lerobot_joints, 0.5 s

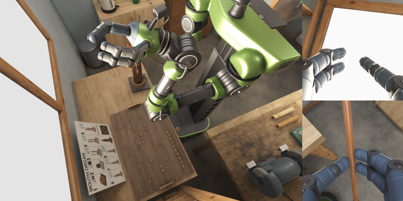R joints 71 -12 120 46 -105 52, 304 -518 804, 39 -36 -85, -53 -84 11, 4, tips 0 -11 145, 12 9 146, -12 9 147. L joints 3 76 123 18 -80 86, 586 264 1704, 79 42 45, 38 -91 18, 18, tips 0 18 146, 12 -17 146, -12 -17 147. Torso joints 567. Base. Camera 559 502 1911, -12 -43 -90, -96 28 0
{"right_j1.pos": 70.6, "right_j2.pos": -12.4, "right_j3.pos": 120.1, "right_j4.pos": 45.6, "right_j5.pos": -105.0, "right_j6.pos": 51.6, "right_grip.pos": 3, "right_thumb_x.pos": 0.0, "right_thumb_y.pos": -11.3, "right_thumb_z.pos": 144.8, "right_index_x.pos": 11.5, "right_index_y.pos": 9.5, "right_index_z.pos": 146.1, "right_middle_x.pos": -11.5, "right_middle_y.pos": 9.2, "right_middle_z.pos": 146.7, "left_j1.pos": 2.6, "left_j2.pos": 76.1, "left_j3.pos": 122.6, "left_j4.pos": 17.5, "left_j5.pos": -80.4, "left_j6.pos": 86.5, "left_grip.pos": 15, "left_thumb_x.pos": 0.0, "left_thumb_y.pos": 18.4, "left_thumb_z.pos": 145.9, "left_index_x.pos": 11.5, "left_index_y.pos": -17.0, "left_index_z.pos": 146.5, "left_middle_x.pos": -11.5, "left_middle_y.pos": -17.2, "left_middle_z.pos": 146.9, "t1.pos": 566.9, "forward.pos": 0.0, "left.pos": 0.0, "turn_left.pos": 0.0}

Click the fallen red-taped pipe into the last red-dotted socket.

{"right_j1.pos": 72.3, "right_j2.pos": -12.0, "right_j3.pos": 126.7, "right_j4.pos": 63.5, "right_j5.pos": -108.8, "right_j6.pos": 46.5, "right_grip.pos": 0, "right_thumb_x.pos": 0.0, "right_thumb_y.pos": 1.2, "right_thumb_z.pos": 139.3, "right_index_x.pos": 11.5, "right_index_y.pos": -1.3, "right_index_z.pos": 141.3, "right_middle_x.pos": -11.5, "right_middle_y.pos": -1.7, "right_middle_z.pos": 142.3, "left_j1.pos": -10.5, "left_j2.pos": 63.3, "left_j3.pos": 132.9, "left_j4.pos": 20.3, "left_j5.pos": -77.1, "left_j6.pos": 83.0, "left_grip.pos": 15, "left_thumb_x.pos": 0.0, "left_thumb_y.pos": 18.3, "left_thumb_z.pos": 145.2, "left_index_x.pos": 11.5, "left_index_y.pos": -17.5, "left_index_z.pos": 147.0, "left_middle_x.pos": -11.5, "left_middle_y.pos": -17.5, "left_middle_z.pos": 146.3, "t1.pos": 566.9, "forward.pos": -0.1, "left.pos": 0.0, "turn_left.pos": 0.0}
